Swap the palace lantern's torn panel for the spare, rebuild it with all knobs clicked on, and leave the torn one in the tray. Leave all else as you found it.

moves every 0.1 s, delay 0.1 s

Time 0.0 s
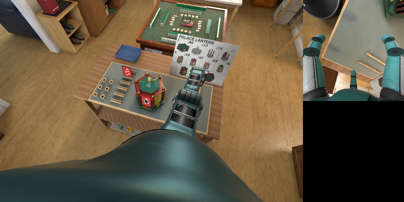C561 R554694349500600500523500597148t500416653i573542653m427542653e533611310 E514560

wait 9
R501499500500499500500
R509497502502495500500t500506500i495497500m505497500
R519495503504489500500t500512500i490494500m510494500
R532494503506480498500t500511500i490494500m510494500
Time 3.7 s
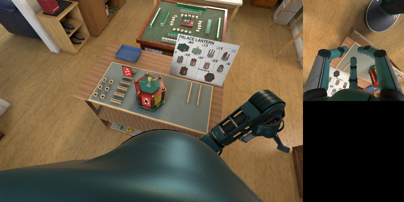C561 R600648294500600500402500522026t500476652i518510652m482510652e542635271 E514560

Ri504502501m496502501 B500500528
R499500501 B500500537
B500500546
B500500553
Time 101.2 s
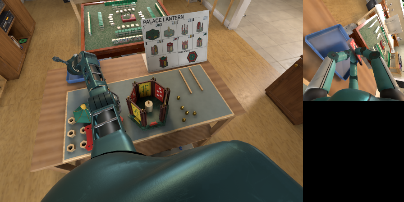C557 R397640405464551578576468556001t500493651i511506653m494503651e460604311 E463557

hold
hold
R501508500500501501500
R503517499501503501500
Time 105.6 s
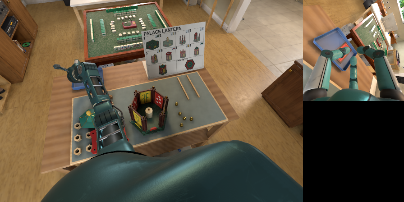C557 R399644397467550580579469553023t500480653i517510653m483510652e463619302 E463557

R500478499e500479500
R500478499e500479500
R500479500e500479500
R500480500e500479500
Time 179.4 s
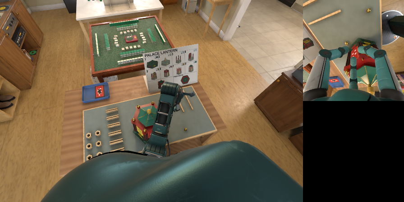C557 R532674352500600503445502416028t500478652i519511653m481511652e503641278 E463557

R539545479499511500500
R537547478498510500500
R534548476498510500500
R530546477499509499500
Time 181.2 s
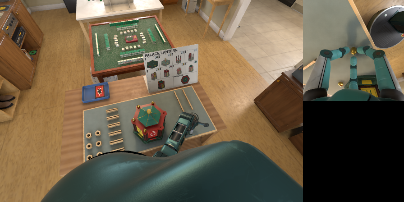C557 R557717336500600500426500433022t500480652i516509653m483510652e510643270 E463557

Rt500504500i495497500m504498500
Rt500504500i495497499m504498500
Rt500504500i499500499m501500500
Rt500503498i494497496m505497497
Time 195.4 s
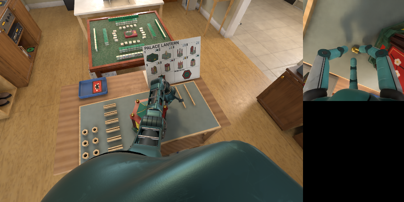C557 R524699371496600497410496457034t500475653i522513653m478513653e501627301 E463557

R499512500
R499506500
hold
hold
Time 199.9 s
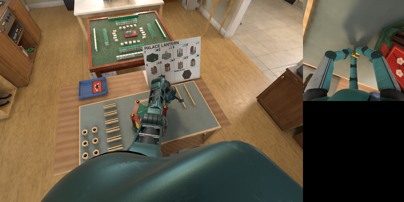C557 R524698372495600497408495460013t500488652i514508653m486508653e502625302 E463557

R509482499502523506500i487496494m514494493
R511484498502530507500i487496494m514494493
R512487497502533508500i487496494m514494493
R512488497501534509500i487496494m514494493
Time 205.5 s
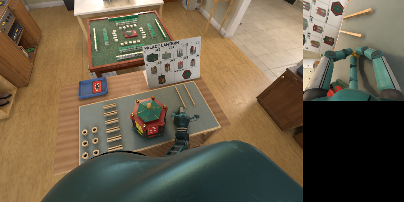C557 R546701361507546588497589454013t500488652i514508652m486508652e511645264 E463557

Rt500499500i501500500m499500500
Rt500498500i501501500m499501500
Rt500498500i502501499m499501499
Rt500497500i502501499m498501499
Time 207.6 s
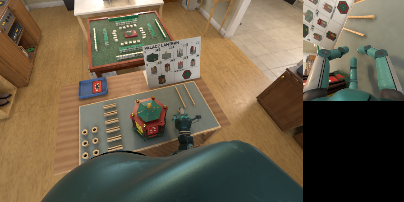C557 R546692353505548588516586452029t500477652i519511651m481511651e504648254 E463557

R501496501497479470500t500501500i501500501m499501501
R501496502497478470500t500503499i497498499m503498499
R501496502497477471500t500499501i502501501m498501501
R500496503497477472500
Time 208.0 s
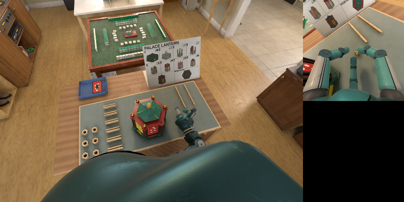C557 R546690353499550586565566462026t500479652i518511652m482511652e511646258 E463557

R501497503497478471500
R501497503497477472500
R500497503497477472500
R501497503497476472500
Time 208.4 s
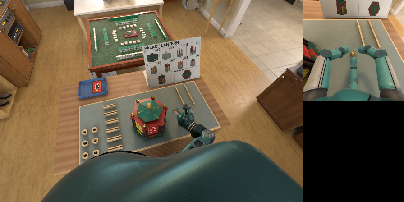C557 R546689354493555583595529489028t500478653i519511652m481511652e518643264 E463557

R501498503498476473500
R501499503498480478500
R499499502498489488500
hold
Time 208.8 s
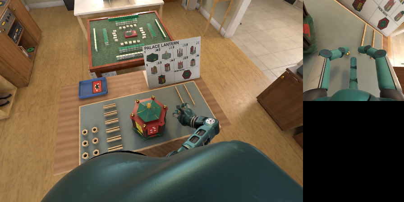C557 R546688355489561578597490522028t500478653i519511652m481511652e522640270 E463557

R500500500
R500500500500500500500
hold
R500500500500496496500
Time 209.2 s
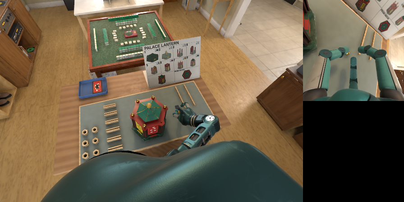C557 R546688356488562577596487525028t500478653i519511652m481511652e522640271 E463557

R500500502499486486500
R500499504498478477500
R501498504498474474500
R501499504497473475500
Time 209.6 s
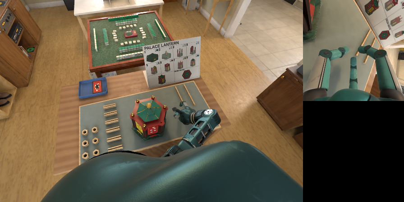C557 R546688356486566573581465547028t500478653i519511652m481511652e523638274 E463557

R500499504497473475500
R500500503497473476500
R500500503496472477500
R500500504496472477500
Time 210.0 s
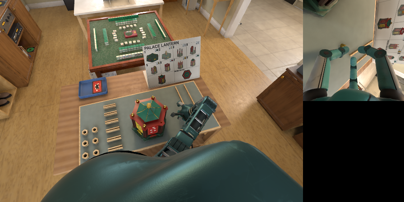C557 R546688357483575564538445574028t500478653i519511652m481511652e523635280 E463557

R500501504496471478500
R499501504495470479500
R499501504495470480500
R500502504494470481500
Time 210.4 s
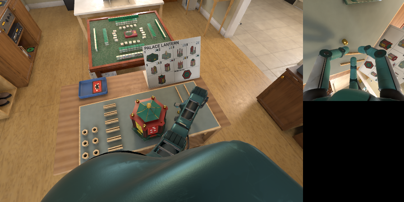C557 R546689359483584551483446583028t500478653i519511652m481511652e520633286 E463557

R500502504493469481500
R499502503493469482500
R499503503492468484500
R499504503491468485500
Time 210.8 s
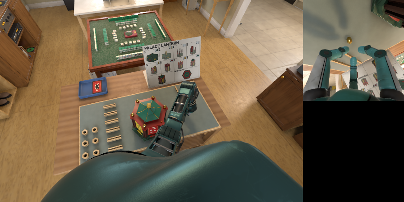C557 R546690360486593535434465567028t500478653i519511652m481511652e516631291 E463557

R499504503490468486500
R499504503489468488500
R499505503489468489500
R499506502489471491500
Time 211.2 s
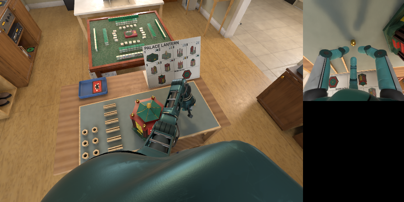C557 R546692361493599514405489529028t500478653i519511652m481511652e512629295 E463557

R499505501490477493500
R500504501494485496500
R499503500497494498500
hold
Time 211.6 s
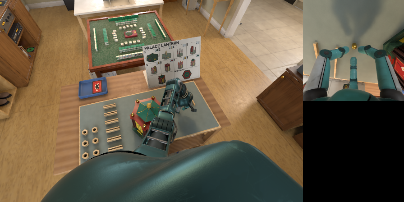C557 R546694361500600500400500500028t500478653i519511652m481511652e510627298 E463557

hold
R500500500501500500500
hold
hold
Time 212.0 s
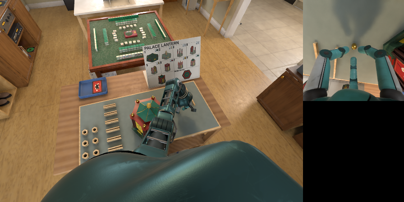C557 R546695361500600500400500500028t500478653i519511652m481511652e510627298 E463557

hold
R500507499
R499513499
R499515500
R499513500t500503500i498499500m502499500
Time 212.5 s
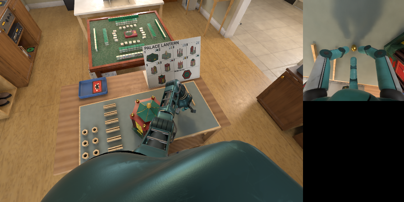C557 R546698361500600500400500500028t500478653i519511652m481511652e510627298 E463557

R500511500t500505500i496498500m504498500
R500509500t500505500
Rt500505500i496498500m504498500
Rt500505500i496498500m504498500
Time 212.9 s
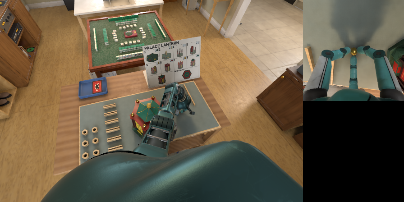C557 R546703361500600500400500500021t500482653i517510652m484509652e510626300 E463557

Rt500505500i496498500m504498500
Rt500500499i500500499m504498500
Rt500504498i496497498m503498498
Rt500510495i488493494m510494494
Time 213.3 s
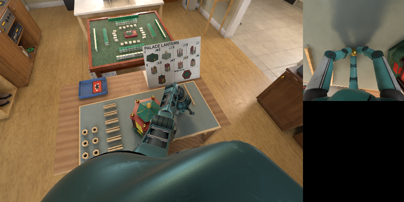C557 R546703361500600500400500500015t500485653i515509653m487508653e510626300 E463557

Rt500513494i485491492m513493492
R500495500t500511495e501494501
R500487500e501486501
R500479500e500480500
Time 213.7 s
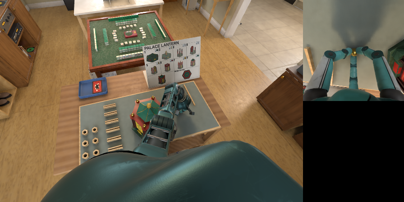C557 R546703360500600500400500500013t500487652i514508652m488507652e510626300 E463557

R500475499e500479499
R500475499e500479499
R500479500e500478501
R500485500e501479502
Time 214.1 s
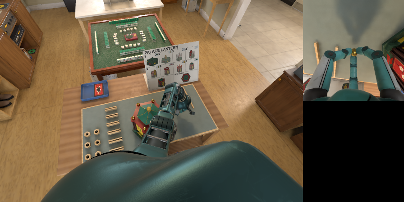C557 R546702361500600500400500500013t500487652i514508652m488507652e510626300 E463557

R500493500
hold
hold
hold
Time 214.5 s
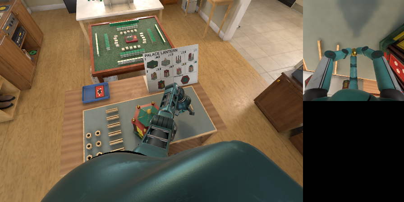C557 R546703360500600500400500500013t500487652i514508652m488507652e510626300 E463557

hold
R499492499499496499500
R498483498498491499500
R495471495497485499500
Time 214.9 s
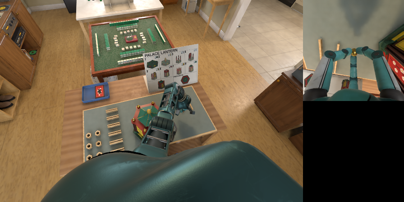C557 R546701360501600499400501496013t500487652i514508652m488507652e510626299 E463557

R491461492497480500500
R486455486497476501500t500511495i485491492m513493493
R482454480496473502500t500513493i483490490m515492491
R477457473497472503500t500514493i482489489m517491490
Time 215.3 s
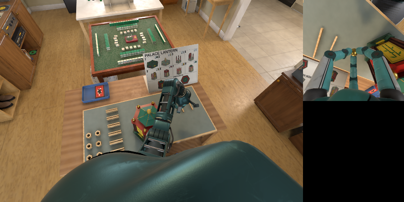C557 R541683356502600496406500465012t500487652i514508652m488507652e507634290 E463557

R471460468498471503500t500515492i481488488m517490489
R466468463500470503500i481488488
R464477459501470503500i481488488
R462488457502472502500
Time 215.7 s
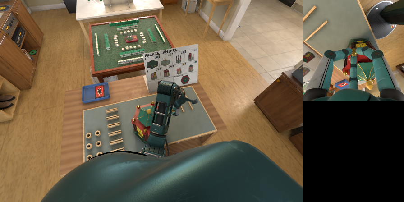C557 R528668341501600496430497428012t500487652i514508652m488507652e502642278 E463557

R463498459502476502500
R472506468502483502500
R481510479501489501500
R491508491500495501500t500512494i484489490m514492492
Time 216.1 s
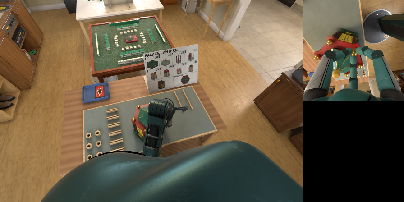C557 R515667326501600500456500410012t500487652i514508652m488507651e497648259 E463557

R497503498t500510495i486491492m512494494
R500500501500500501500i486491492m512494494
Ri486491492m512494494
R500500500i486491492m512494493
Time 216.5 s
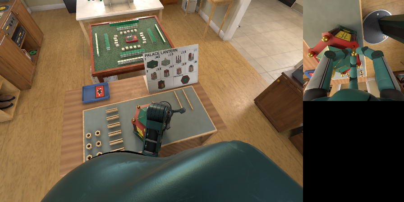C557 R513668324500600500459500409012t500487652i514508652m488507652e496649255 E463557

hold
hold
R500506500
R500511501
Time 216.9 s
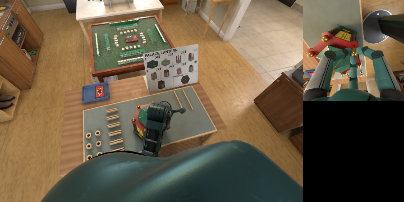C557 R513669324500600500458500409012t500487652i514508652m488507652e496649255 E463557

R500511500
R500509500i486491492
R500508500i486491492
R500508500i486491492
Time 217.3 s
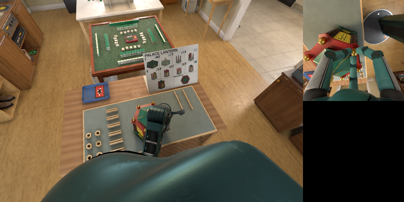C557 R513673324500600500458499409012t500487652i514508652m488507652e495649253 E463557

R500508500i486491492m512494494
R500508500i486491492m512494494
R500505499i486490492m512494493
Rt501512494i485489490m514493492
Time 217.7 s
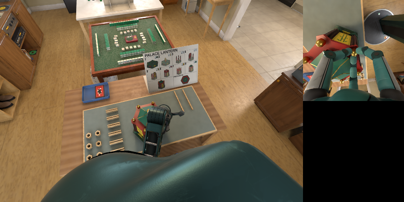C557 R513676325500600500458500409012t500487652i514508652m488507652e495649251 E463557

Rt501513494i483488490m516492491
Rt501515492i481488488m517491489
Rt500511495i486490492m513493493
R499502499t500504499i495497498m505498498
R499500499t500499500i501500500m499500500
